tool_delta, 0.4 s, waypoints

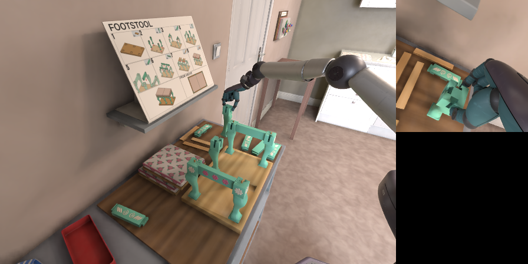R 166 452 924, -11 99 -13, -78 0 62, 20, tips 15 22 124, 14 69 125, 6 45 63, -10 43 56, -22 42 51. Base. Camera 659, 1 55 84, 100 -1 0

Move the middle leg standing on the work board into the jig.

R500499495500500500484t503535488i506467487m500500500r500500500l500500500
